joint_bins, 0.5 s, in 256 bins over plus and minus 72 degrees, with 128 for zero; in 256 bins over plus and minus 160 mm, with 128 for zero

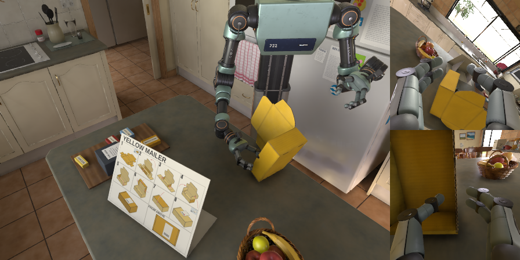R joints -4 11 82 105 -37 -10, 569 -175 84, 80 58 -13, 59 -81 0, 38, tips 0 -28 146, 12 27 147, -12 27 146. L joints 5 16 131 57 -57 102, 541 115 392, 72 -68 -11, -50 -63 60, 42, tips 0 30 145, 12 -29 147, -12 -29 146. Torso joints 878. Base. Camera 1409 -337 942, -77 -8 -63, -6 100 -4

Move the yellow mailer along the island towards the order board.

132 125 124 125 128 128 77 128 128 128 128 128 128 128 128 128 128 128 128 128 128 128 85 128 128 128 128 128 128 128 128 128 128 128 128 128
